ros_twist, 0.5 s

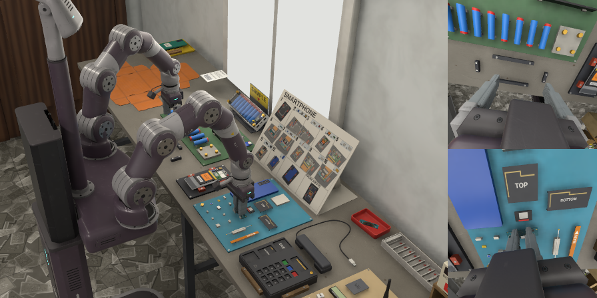R 442 -147 21, 0 0 -100, 10 -99 0, 16. L 407 348 134, 0 0 -100, 0 -100 0, 94. Base. Camera -323 -1472 1354, 38 72 -58, 89 -46 0

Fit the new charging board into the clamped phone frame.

right_twist: {linear: {x: 0.000, y: 0.000, z: 0.000}, angular: {x: 0.00, y: 0.00, z: 0.00}}
right_gripper: {position: 0.007}
left_twist: {linear: {x: 0.000, y: 0.000, z: 0.000}, angular: {x: 0.00, y: 0.00, z: 0.00}}
left_gripper: {position: 0.094}
cmd_vel: {linear: {x: 0.000, y: 0.000}, angular: {z: 0.000}}
